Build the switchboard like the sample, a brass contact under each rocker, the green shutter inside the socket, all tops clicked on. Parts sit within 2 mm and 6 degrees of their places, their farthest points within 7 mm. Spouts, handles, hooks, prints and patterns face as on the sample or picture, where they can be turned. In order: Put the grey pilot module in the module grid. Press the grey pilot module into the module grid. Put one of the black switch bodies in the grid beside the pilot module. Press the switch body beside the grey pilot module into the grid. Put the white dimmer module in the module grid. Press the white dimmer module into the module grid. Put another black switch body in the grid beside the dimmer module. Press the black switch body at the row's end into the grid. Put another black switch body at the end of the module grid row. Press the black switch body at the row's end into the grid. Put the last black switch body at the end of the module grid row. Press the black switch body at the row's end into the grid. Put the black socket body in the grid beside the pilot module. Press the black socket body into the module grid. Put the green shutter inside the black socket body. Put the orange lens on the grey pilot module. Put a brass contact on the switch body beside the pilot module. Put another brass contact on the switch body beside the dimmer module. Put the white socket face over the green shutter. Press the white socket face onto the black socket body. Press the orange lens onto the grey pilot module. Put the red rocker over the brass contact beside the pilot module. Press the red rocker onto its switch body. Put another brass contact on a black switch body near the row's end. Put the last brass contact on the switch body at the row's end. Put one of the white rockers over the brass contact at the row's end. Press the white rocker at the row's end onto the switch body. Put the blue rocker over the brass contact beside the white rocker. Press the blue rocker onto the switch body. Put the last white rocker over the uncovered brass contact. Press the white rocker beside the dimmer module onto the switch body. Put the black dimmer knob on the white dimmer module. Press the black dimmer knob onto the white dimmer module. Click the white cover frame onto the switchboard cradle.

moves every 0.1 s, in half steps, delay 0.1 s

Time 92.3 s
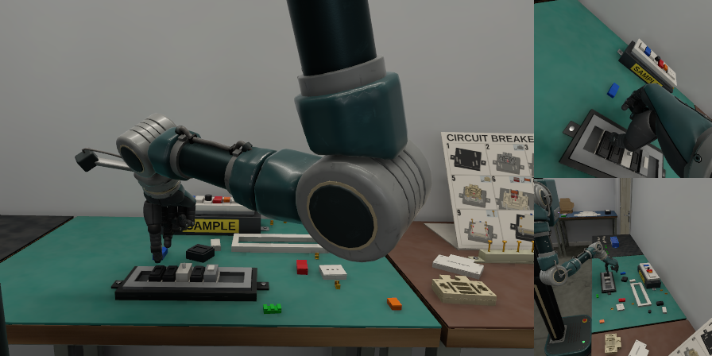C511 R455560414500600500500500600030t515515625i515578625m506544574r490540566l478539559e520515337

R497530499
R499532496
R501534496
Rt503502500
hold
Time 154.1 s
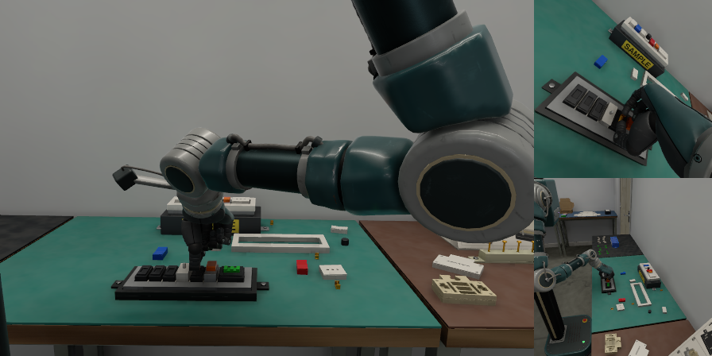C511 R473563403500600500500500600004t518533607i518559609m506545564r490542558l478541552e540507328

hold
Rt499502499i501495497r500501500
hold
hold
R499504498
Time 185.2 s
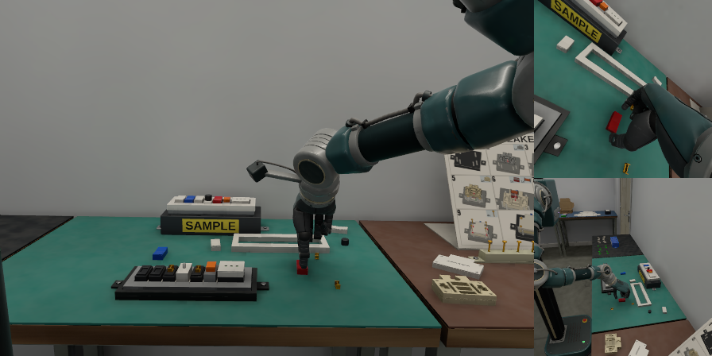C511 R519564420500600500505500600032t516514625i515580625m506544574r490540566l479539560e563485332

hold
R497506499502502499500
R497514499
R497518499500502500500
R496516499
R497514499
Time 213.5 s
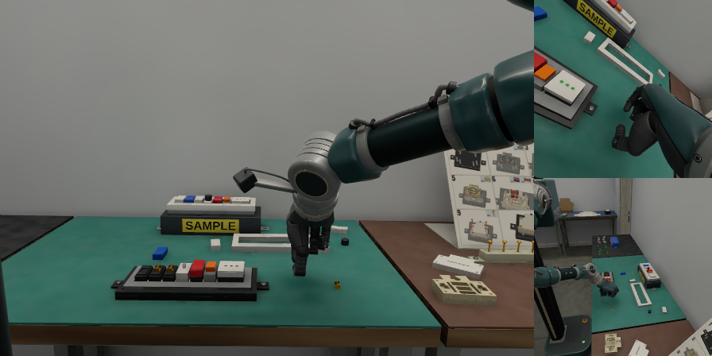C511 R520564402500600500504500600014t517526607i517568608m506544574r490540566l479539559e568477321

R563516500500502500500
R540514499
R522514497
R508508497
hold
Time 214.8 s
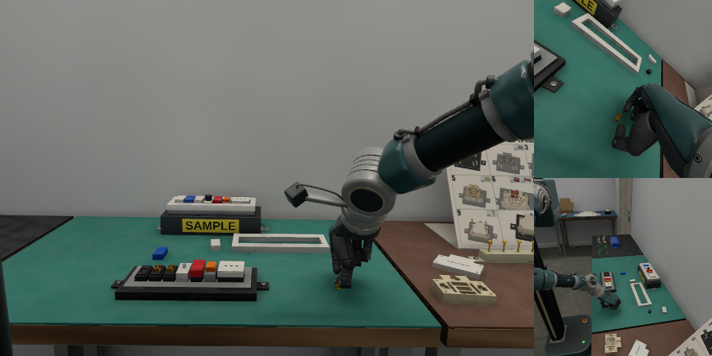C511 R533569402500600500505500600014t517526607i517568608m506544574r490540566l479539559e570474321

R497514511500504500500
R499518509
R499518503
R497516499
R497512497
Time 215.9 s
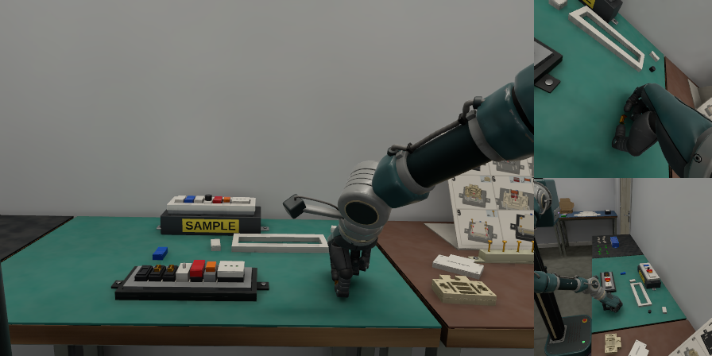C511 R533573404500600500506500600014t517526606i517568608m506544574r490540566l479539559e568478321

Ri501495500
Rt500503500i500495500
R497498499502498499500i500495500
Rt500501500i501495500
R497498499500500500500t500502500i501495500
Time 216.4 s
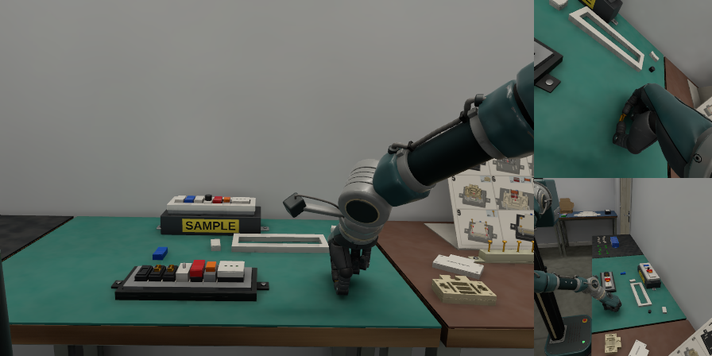C511 R533573404500600500506500600005t518532607i518560608m506544574r490540566l479539559e568478321

Rt500499499i500499499
Rt500502498i500498498m500500499r500500499l500500499
Rt500503498i500497498m500500497r500500497l500500497
Rt501504499
Rt500503499i501496498m500500497r500500497l501500497
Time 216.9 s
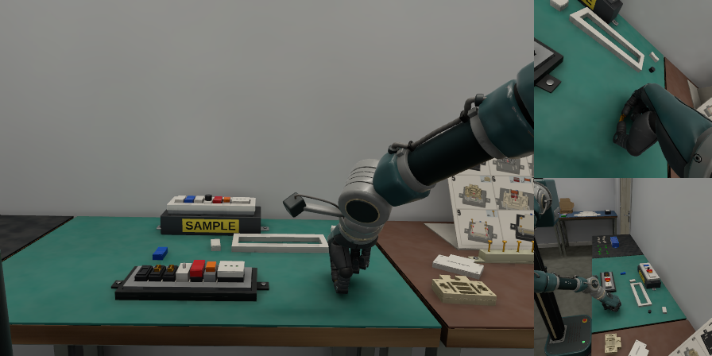C511 R533573404500600500506500600004t518533606i518559608m506544572r490540564l479539558e568478321

Rm500500497r500500497
Rm500500497l501501498
Rm500500497r500500497l500501498
R497498499
R493490498m500500497r500501498l500501498
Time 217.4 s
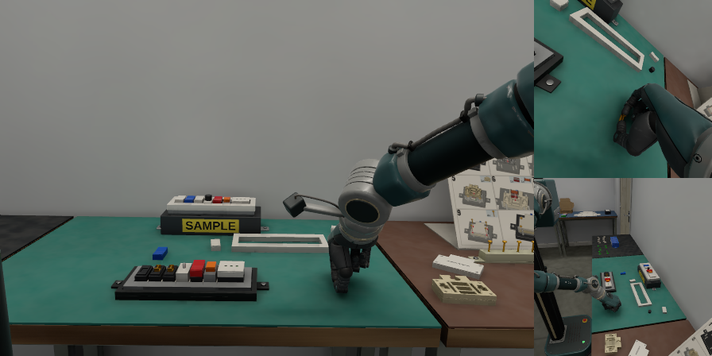C511 R533573404500600500506500600003t518533606i518559608m507544567r490540560l479540554e568478321

R482480497
R463474498e502496506
R442474498500498500500m500501499r500501499e496506508
R422474499e485524505
R404472498500498500500e474540504
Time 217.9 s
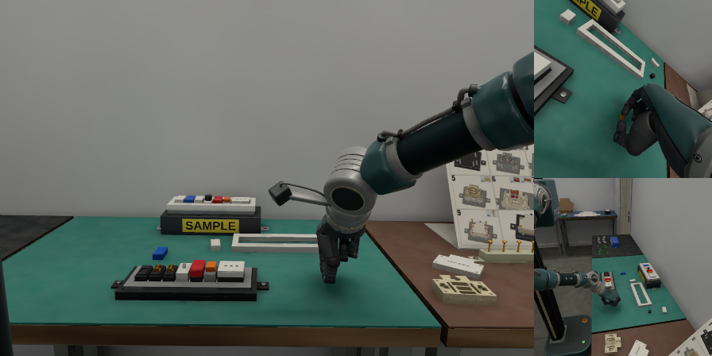C511 R524567404500600500505500600003t518533606i518559608m507544565r490541558l479541552e567480322

R398472496e466548507
R395472495500498500500e461552509
R396474497500498500500e454556513
R396480497500496500500e444558515
R393486496e436560515
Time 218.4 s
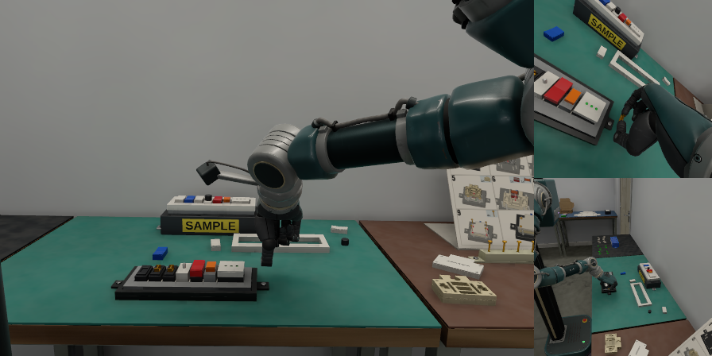C511 R496560404500600500504500600004t518533606i518559608m507545564r490542558l479541552e554495325

R391492496e428560518
R391496496500498500500e422558520
R394498498e420552520
R398502496502498499500e420544518
R404508496502498499500
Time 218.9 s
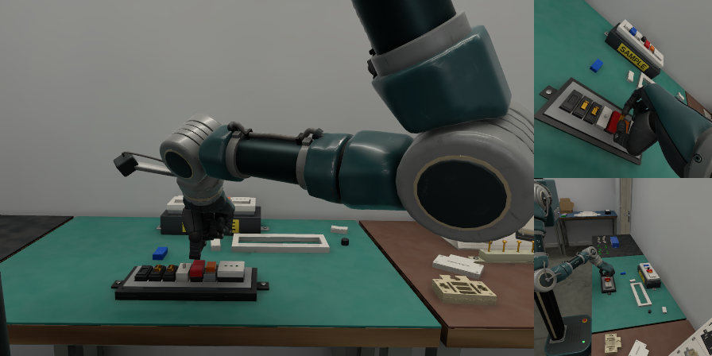C511 R467559403500600500502500600004t518533606i518559608m507545564r490542558l479541552e533510330

R421514497500498500500
R438516498
R459516497500498500500
R476512498
R489506499
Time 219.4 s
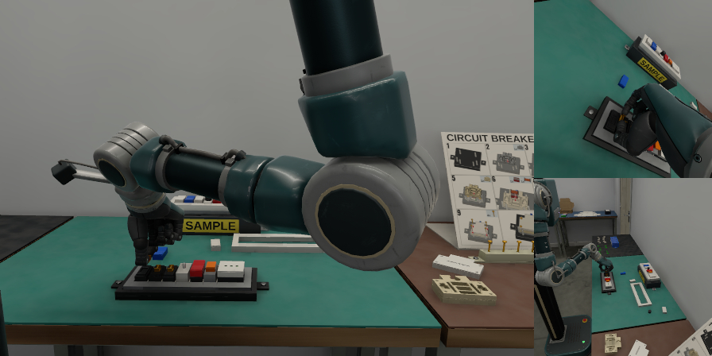C511 R450563403500600500500500600004t518533606i518559608m507545564r490542558l479541552e520515332

R496502499
hold
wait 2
R499500496
hold
hold
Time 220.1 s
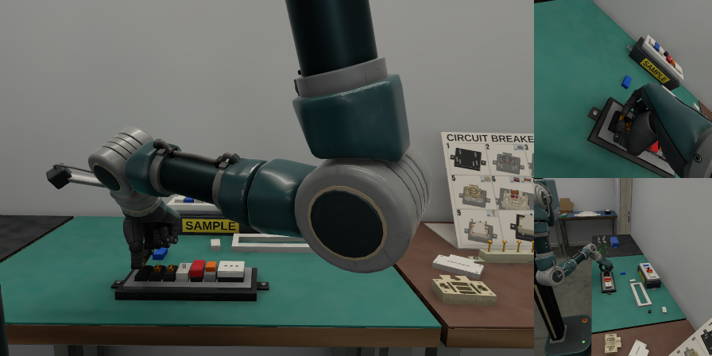C511 R450564403500600500500500600004t518533606i518559608m507545564r490542558l479541552e520515332

R499500498
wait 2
R499504498
R499510498
R499510498
R497508499
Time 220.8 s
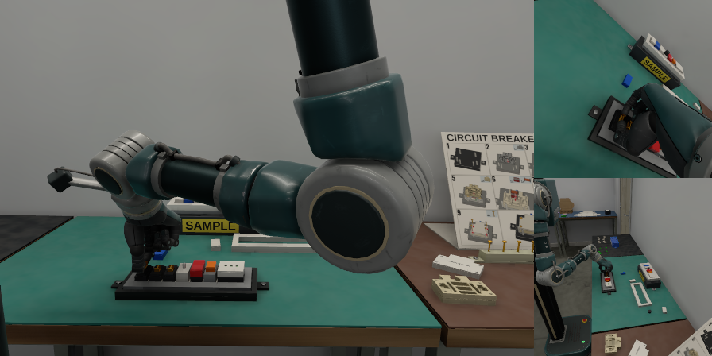C511 R450565403500600500500500600004t518533606i518559608m507545564r490542558l479541552e520515332

R497506497
R497504497
hold
hold
Rt500501500i500497499
Rt500499500i500499500
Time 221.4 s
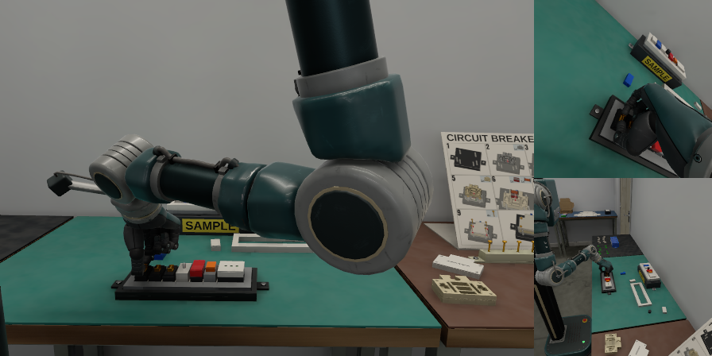C511 R450566403500600500500500600004t518533606i518559608m507545564r490542558l479541552e520515332

Ri500501500
R499500498t500498500i500502500
R499496498t500498500i500503500
R499490498t500497500i500503500
R499472498t499497500i499505500m500499504r500500502l500499502e506496506
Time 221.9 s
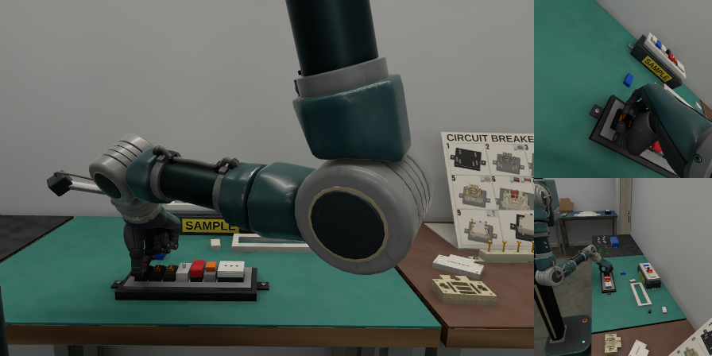C511 R450565403500600500500500600008t518530607i518562608m507545564r490542558l479541552e520515331

R499456496m500500506r500500504l501498503e507496508
R497454492m500500506r500499503l500499505e506498504
R497464491m500500505r500500502
R497480492m500499504r500500502l500500503
hold
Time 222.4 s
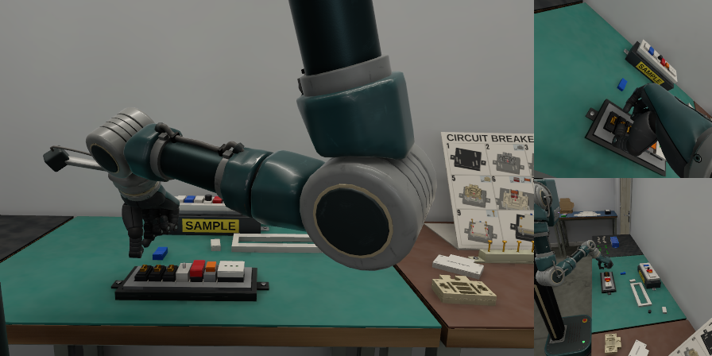C511 R450556401500600500500500600012t517528607i517566608m507544572r490541562l478540557e521515332

Rr500500502
Rr500500502l500500501
hold
Rt501498504i499504506r500499502
Rt501487514i498516515
Rt502473517i498530515
Rt498469511i499532507
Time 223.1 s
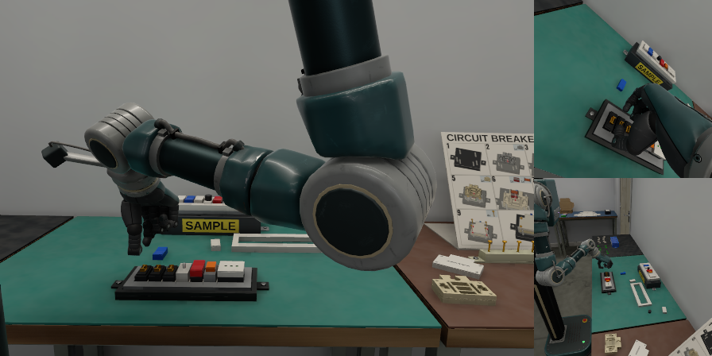C511 R450556401500600500500500600026t518519617i515578621m507543574r490540566l478539559e521515332

Rt499475502
Rt497487499
Rt498493499i500502500
hold
hold
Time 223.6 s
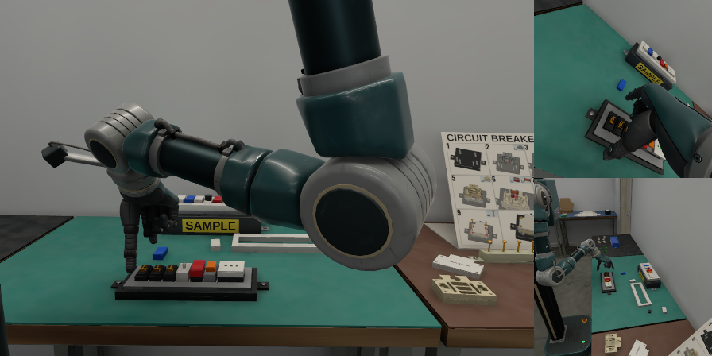C511 R450556401500600500500500600071t515488623i515606624m507543574r490540566l478539559e521515332

R502490506t500503501i500498501
R508482516500498500500t500508501i500494501
R518486536500496500500t500513501i500488501
R529498554500494500500t500512500i500487500
R537504574500494500500t500512500i500489500
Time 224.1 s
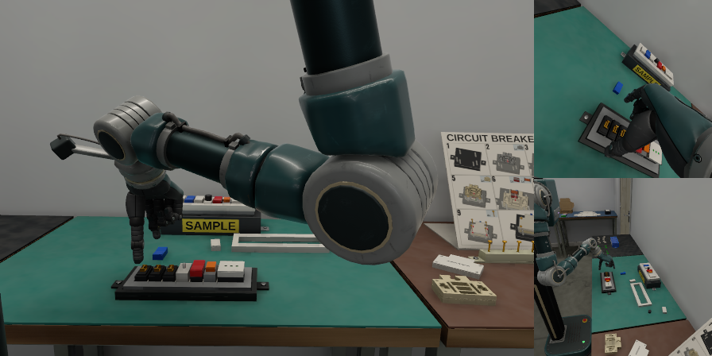C511 R453553407500600500498500600055t515498624i515593626m507543574r490540566l478539559e524513337

R544508588500494500500t500513500i500489500e529480554
R549514595500492500500t500506500i500496500e529476556
R549520595502492499500t500508500i501493500m500500497r500500497l501500498e523476551
R547522590502494499500t500503500i500497500m500500501r499500500l501500500
R542524583500494500500i500497500m500500501
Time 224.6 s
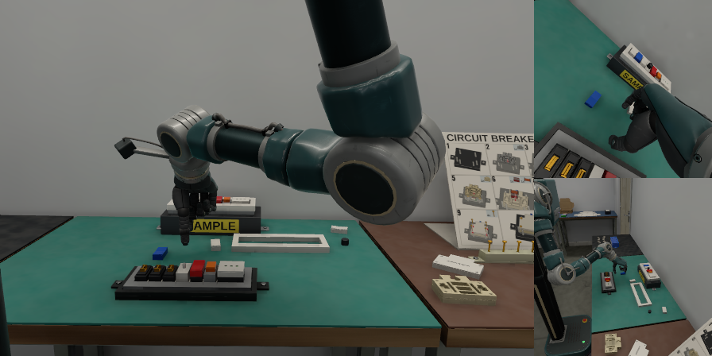C511 R466557432500600500491500600034t515513624i515580626m507543572r490540564l479539558e529508351

R536524568500492500500t500507499i500493499m500500499r500501499l500500499
R528522552502492499500t500501500i500501500m500500501r500500501l500500501
R517518532t500499500i500502500m500500501
R508514518503498501500l500500501
R502508506i500501500
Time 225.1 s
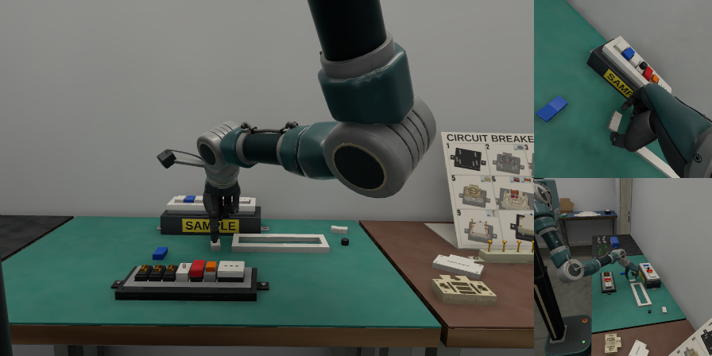C511 R474563447500600500486500599031t515515624i515579625m507543574r490540566l479539560e530505358

R500502500
hold
hold
R497508497499498498500
R497514497
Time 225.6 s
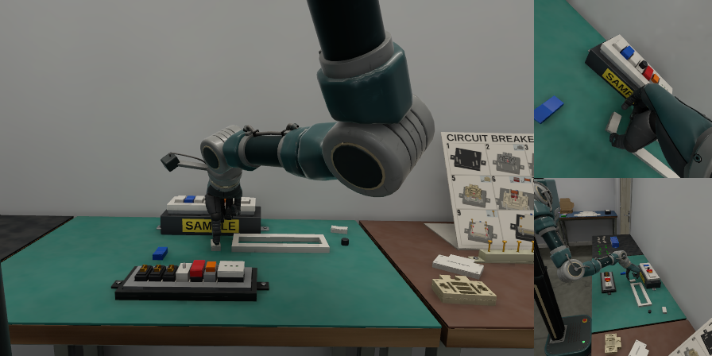C511 R474565447500600500485500599032t515514624i515579625m507543574r490540566l478539560e529505358

R497518497
R497518497
R497516499
R497512499
hold
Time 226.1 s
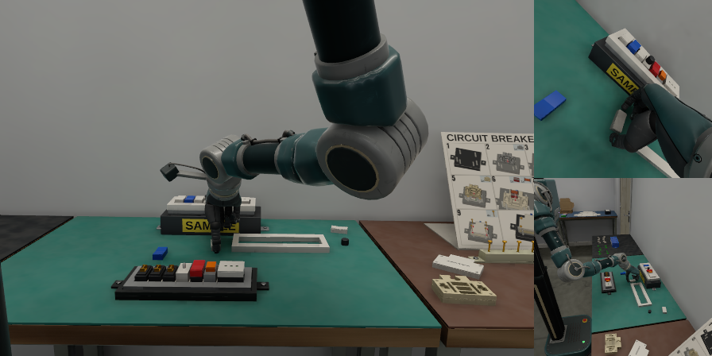C511 R474569447500600500485500599031t515514624i515579625m507543574r490540566l478539560e528506358

hold
Ri500501500
hold
Ri500502500
R499502496t500499501
R498498494t500503500i500498500
Rt500505500i500496500
hold
Rt500504500i500496500
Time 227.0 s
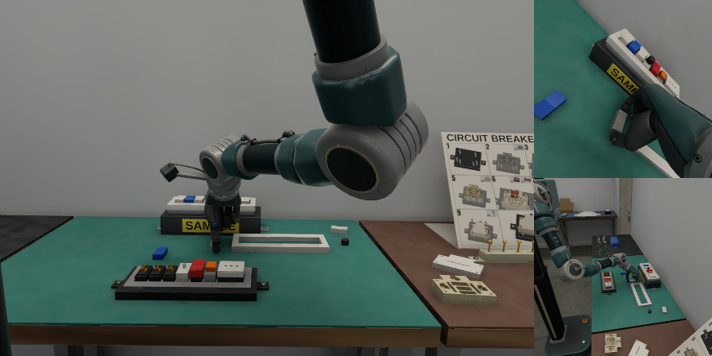C511 R474569447500600500485500599027t515518624i515577625m507543574r490540566l478539560e528506358

Rt500504500i500496500
Ri500496500
Rt500504500i500496500
Rt500502500i500498500
Rt500506499i501494499m500500498r500500498l500500498
Rt500510498i501489498m500500497r500500497l501500497
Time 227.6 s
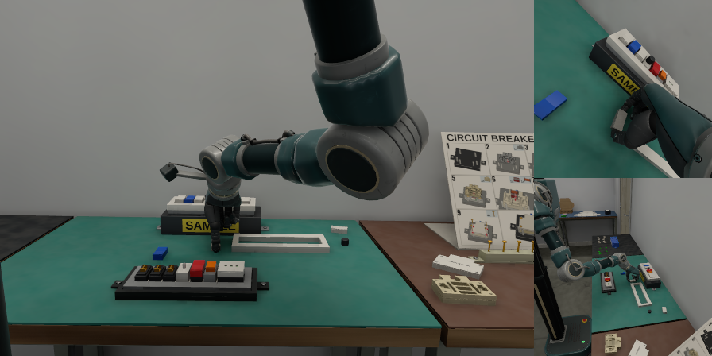C511 R474569447500600500485500599021t515522625i515573625m507543574r490540566l478539559e528506358

Rm500500497r500500497
Rt501511498i501488498m500500497r500500497l501501497
Rt501512498m500500497r500500497
Rm500500497r500500497l500500498
Rm500500497r500500497l500500498
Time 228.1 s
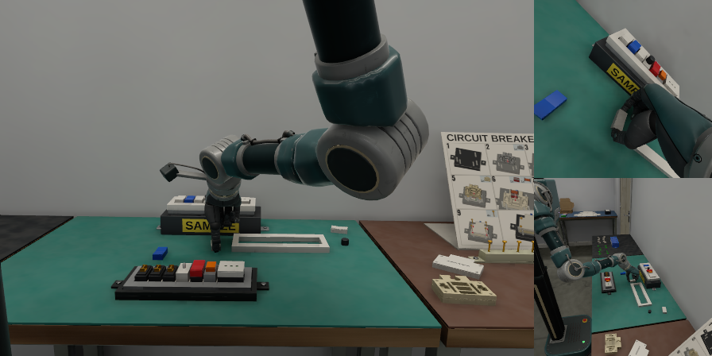C511 R474569447500600500485500599020t515522624i515572625m507543569r490540561l479540555e528506358

R497496497
R496488493m500500497r500501497l500501498
R490478484500502500500
R480474467500504500500m500500497l500501498
R470474447500504500500e506508475
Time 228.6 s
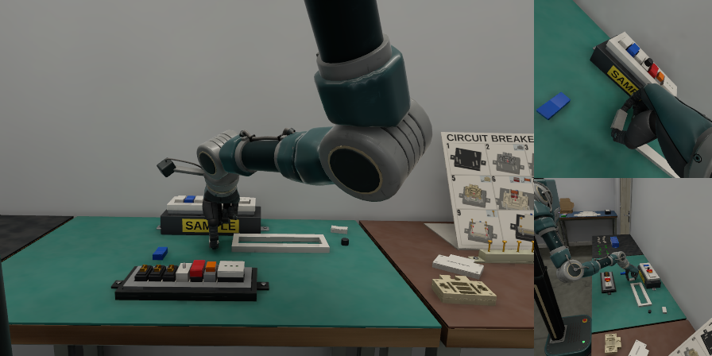C511 R472565443500600500486500599020t515523624i515572625m507543564r490541557l478541552e529506355

R459474427500506500500m500501498r500501499l500501499e503512465
R452474415500508500500
R448472408500508500500
R447472406500506500500m500501500r500502499
R448480408500506500500
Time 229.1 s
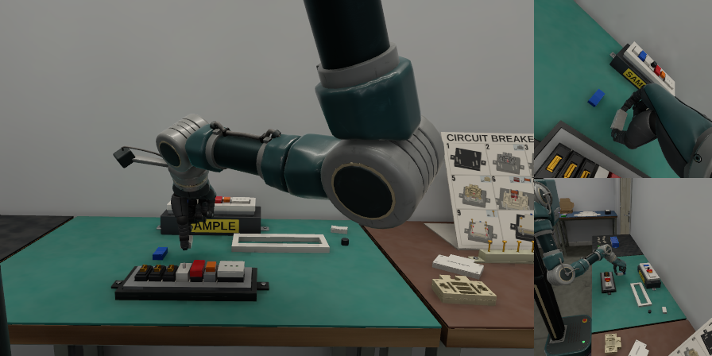C511 R460558421500600500492500600021t515523624i515572625m507545562r490542556l478542551e527511343

R452488413499506498500
R459498427499506498500e477514463
R468506443500508500500
R477510461498506501500
R485510475
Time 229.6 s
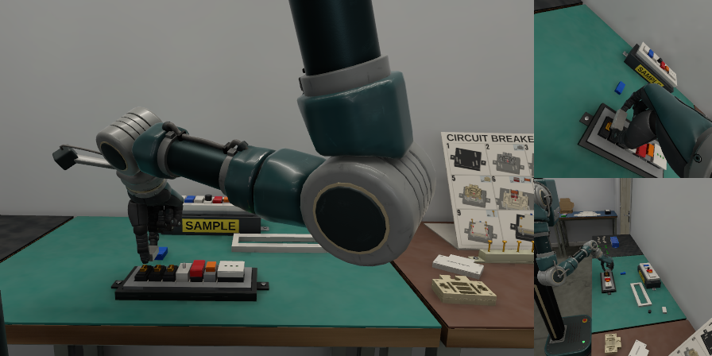C511 R450557404500600500499500600021t515523624i515572625m507545563r490543555l478542551e520515333

R492508488
hold
hold
hold
R499506498
R499512498502502499500
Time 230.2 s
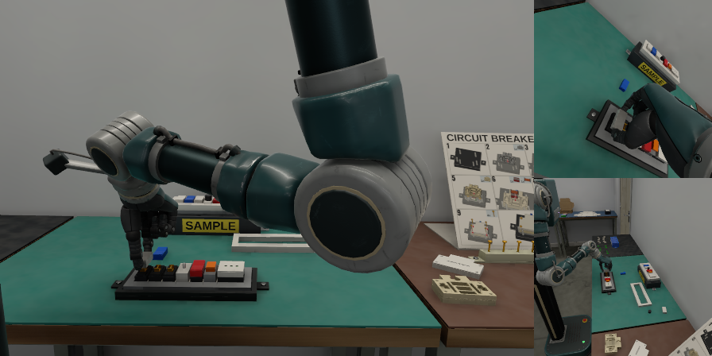C511 R449559402500600500499500600021t515523624i515572625m507545563r490543555l478542551e520515332

R499512498
R497510497500500500500
R497510499
R497508499
R499506498
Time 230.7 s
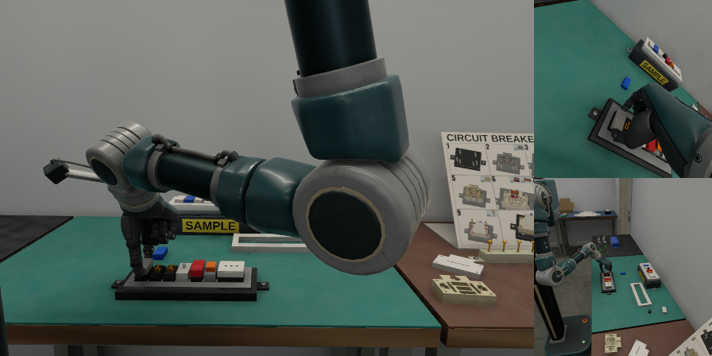C511 R449562402500600500499500600021t515522624i515572625m507545563r490543555l478542551e519515331

R499506498
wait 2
R499502498t500509498i501491498
R499500498t500503500i500497500
R499500498t500499500i500501500
R499498498t500499500i500501500
R499492498t500498500i500502500
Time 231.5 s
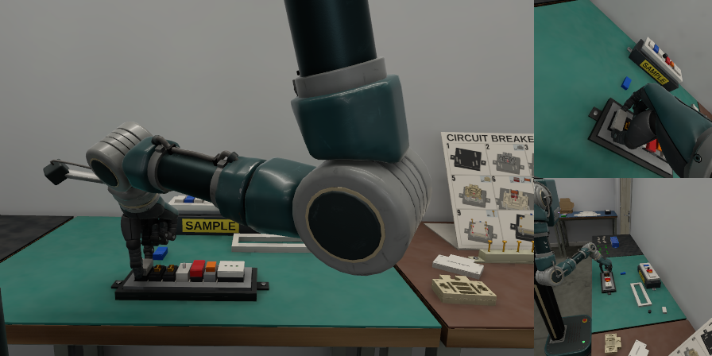C511 R449562402500600500499500600024t515521625i514574625m507545563r490543555l478542551e520515331

R497484499t500498500i500502500
R497478499t500494500i500505500m500499502r500499501l500499501
R496476501t500494500m500499505r500499502l500500503
R498484520m500500506r500499505l500499504
R498494537i501501500m500500506r500499504l501497504e496498531
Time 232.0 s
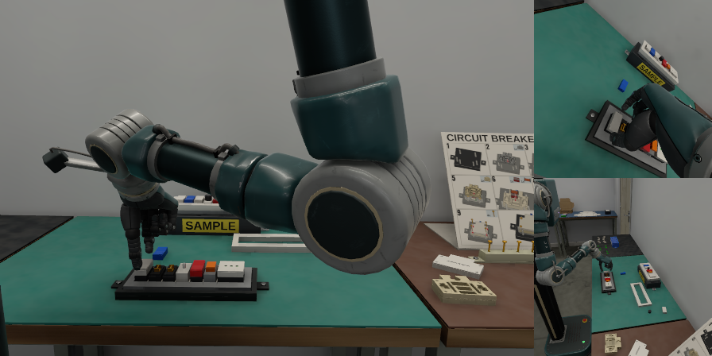C511 R449557404500600500499500600032t515514625i514579625m507544567r490542558l478541554e519515333

R497502541m500500506r500498506l501498505e494498534
R499506534m500499505r500499505e493498523
R500512519500502500500r500499504e497498509
R499516504l500500502
R497518497
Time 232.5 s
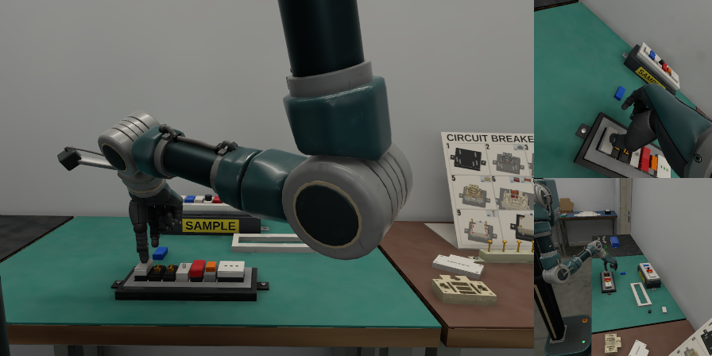C511 R449559412500600500500500600033t515513625i515579625m507543574r491540565l478539559e518515338

R499524496
R499530496
R501534496t502501500
R503534495t503502500r500500501
hold
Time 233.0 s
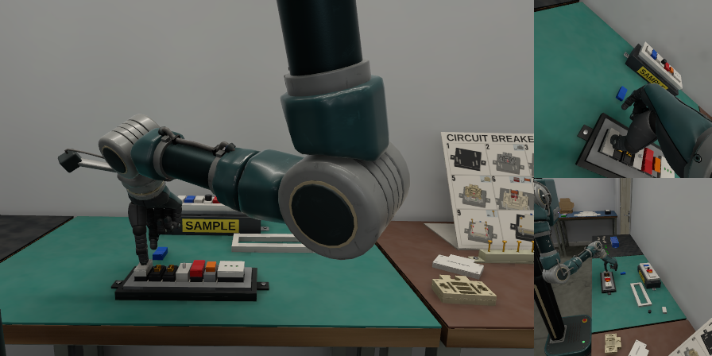C511 R449560412499600499500501600034t513512623i515579625m507543574r491540566l478539560e517515339

Rt504503501
hold
R502530493t505503502
R502518493t505504502
R502504493t506504502
R501492496
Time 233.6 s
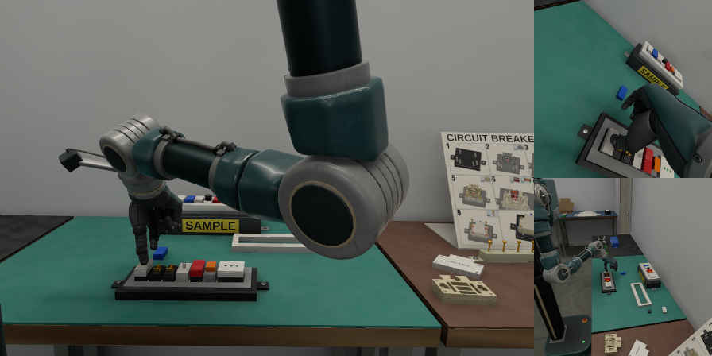C511 R449560412500600498500502600032t514514624i515579625m507543574r491540566l478539560e517515339

R499482498
R499480511t500499499
R498484524t497498499
R493492542
R493502555e487494542
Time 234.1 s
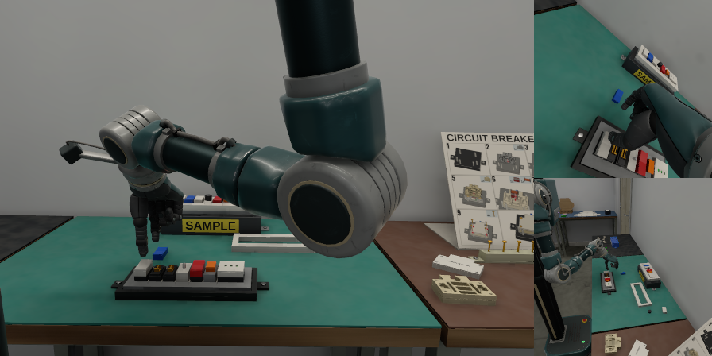C511 R449556415500600500500500600031t517515625i515579625m507543574r491540566l478539560e515515342

R494514565e484494546
R492522566502502499500e479494543
R493526555
R494524540
R498520524
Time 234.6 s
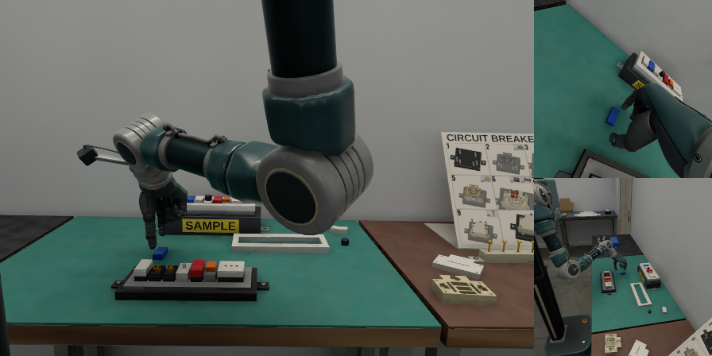C511 R448561432501600500501500600032t516514624i515579625m507543574r491540566l478539560e510513352

R497514511501502502500
R497508503
hold
R499500498
hold
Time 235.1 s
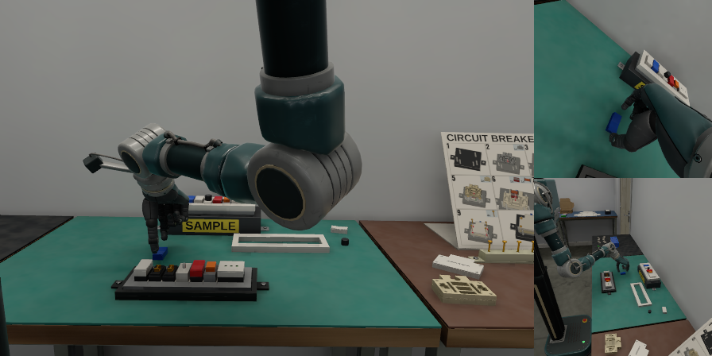C511 R448564434500600500502500600032t516514624i515579625m507543574r491540566l478539560e509513353

R499502498
R497508497
R497514497
R499518496
R499518496
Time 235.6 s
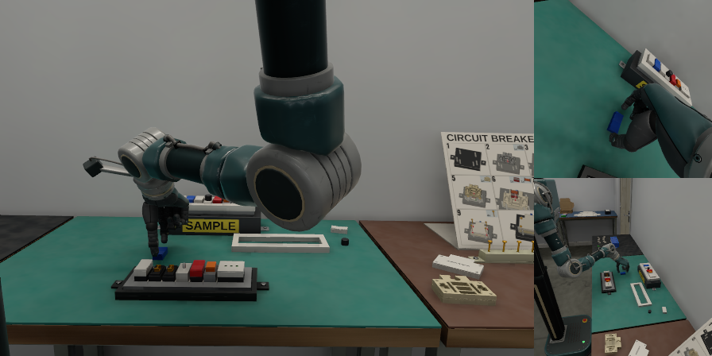C511 R448567434500600500502500600032t516514624i515579625m507543574r491540566l478539560e509514352

R497516497
R497514499
hold
R499504498i500501500
hold
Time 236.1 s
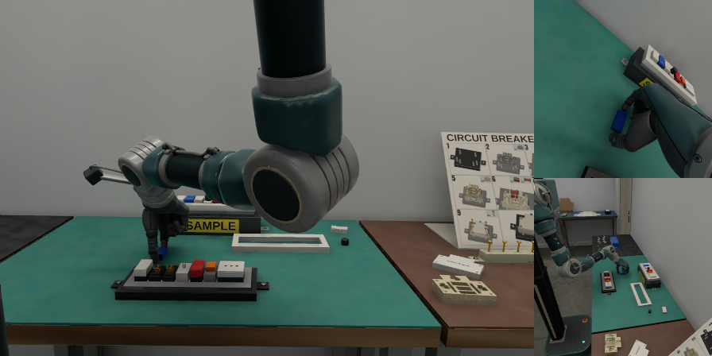C511 R447569434499600500502500600032t515514624i515579625m507543574r491540566l478539560e508514352

Rt499500500
hold
R499500498i500502501
R499498498t500503500i500498501
R499498498t500505500i500495500
Rt500505500i500494500
Rt500505500i500494500
Rt500504500i500494500
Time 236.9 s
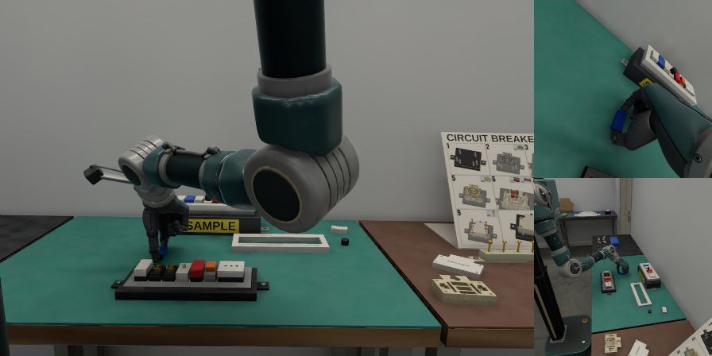C511 R448569434500600500502500600024t515519624i515573626m507543574r491540566l478539560e508514352

Rt500504500i500493500
Rt500502499i500496499
Rt500506499i501493498m500500499r499501498l501500498
Rt501511498i502489497m500500497r500500497
Rt501512498r500500497l501500497
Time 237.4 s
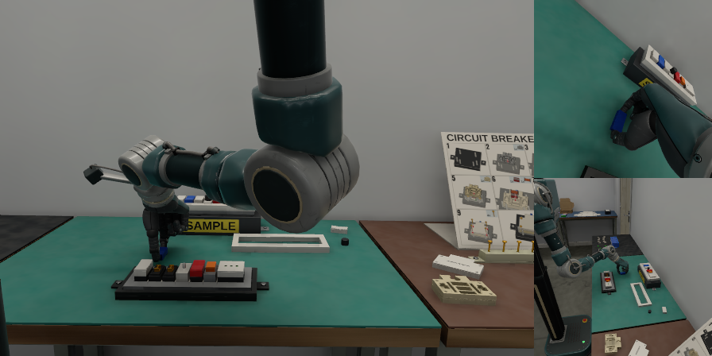C511 R448569434500600500502500600022t515520624i515570625m507544573r490540564l479539558e508514352

Rt501513498i501489498m500500497r500500497
Rm500500497r500500497l501500497
Rm500500497r500500497
Rm500500497r500500497l500500498
Rm500500497r500500497l500500498
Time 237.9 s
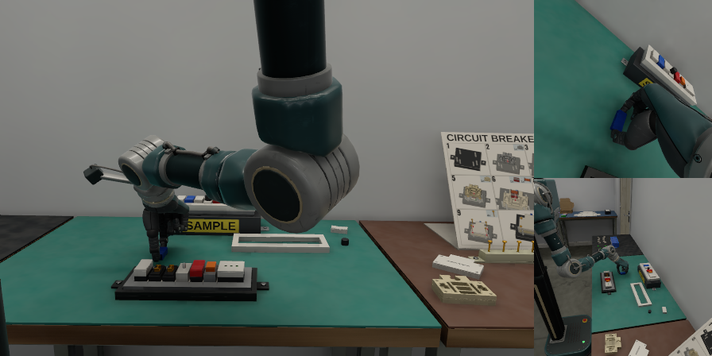C511 R448569434500600500502500600021t515521624i515571625m507544568r491540560l479539555e508514352

R499498498
R500488494m500500497r500501498l500501498
R502478487
R505470471
R508464455500498500500m500501498r499501499l500501499
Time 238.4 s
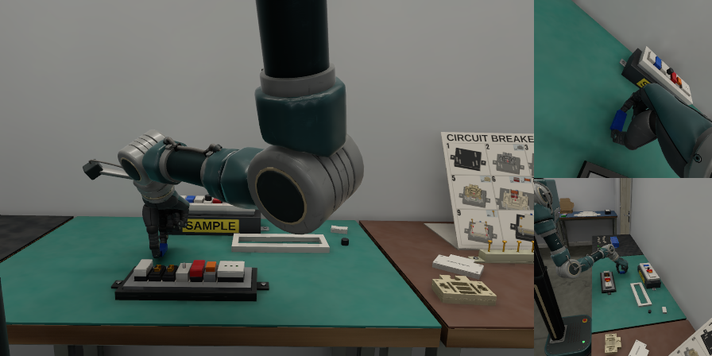C511 R448565431500600500502500600021t515521624i515571625m507544564r491541557l479540552e510514350

R513458439e538500468
R517458425499498498500
R518470416r500502499l500501499
R516484416500498500500
R514498430
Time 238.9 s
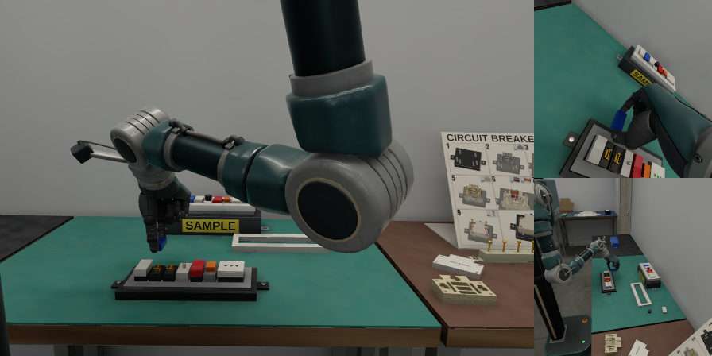C511 R453556412500600501500499600022t515521624i515571625m507545562r490543556l478542551e521514337

R513510443498498501500
R509514463
R503512478
hold
R499502496
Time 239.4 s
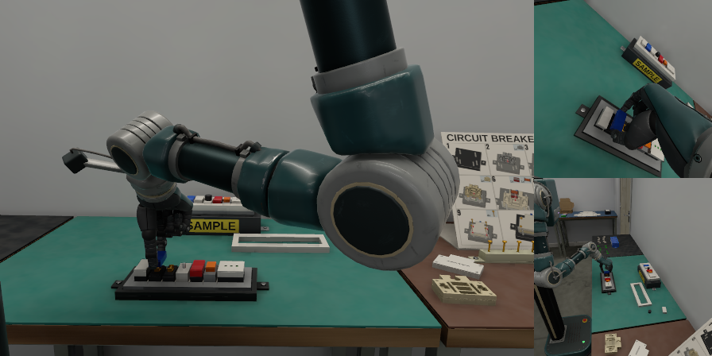C511 R455558403499600500499500600022t515521624i515571625m507545562r490543556l478542551e524514330

hold
hold
R497506499e504498505
R497512499
R497512499
R497510499
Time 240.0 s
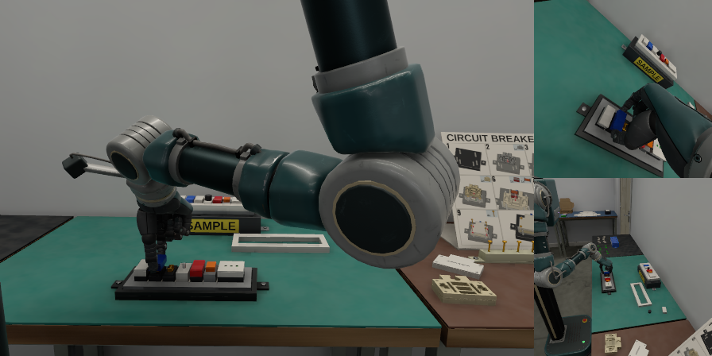C511 R455560403500600500499500600022t515521624i515571625m507545562r490543556l478542551e525514331

R497510499502500499500
R497508499
R497506497
R499506496
hold
